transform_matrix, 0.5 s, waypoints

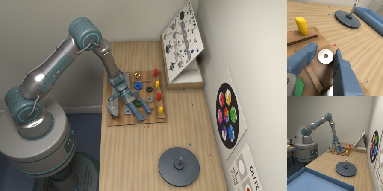R 536 107 29, 52 -61 -59, -72 -69 8, 51. Base. Camera 547 -657 1260, 0 60 -80, 100 0 0
matrix: 0.453 -0.721 0.524 0.536 -0.386 -0.688 -0.614 0.107 0.804 0.076 -0.590 0.029; gripper: 0.051
base: 0.000 0.000 0.000

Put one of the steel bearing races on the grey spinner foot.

matrix: 0.455 -0.721 0.523 0.538 -0.384 -0.689 -0.615 0.108 0.804 0.078 -0.590 0.029; gripper: 0.032
